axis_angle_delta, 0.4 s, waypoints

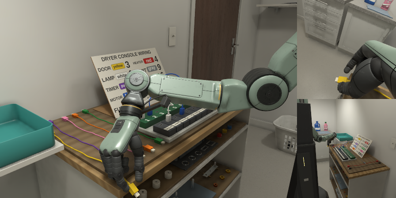R 506 -417 870, 0 30 -95, 100 -2 -1, 15, tips 19 32 149, 20 80 150, 8 52 90, -14 48 80. Base. Camera 884 -50 1267, -73 -60 -32, -63 77 0

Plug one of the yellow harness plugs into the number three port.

position: 0.0 -0.6 -1.2; rotation: 0.99 -0.08 0.09 0.8; gripper: 1.5; thumb: 0.0 0.0 0.0; index: -0.1 0.0 0.0; middle: 0.0 0.0 0.0; ring: 0.0 0.0 0.0
base: 0.0 0.0 0.0
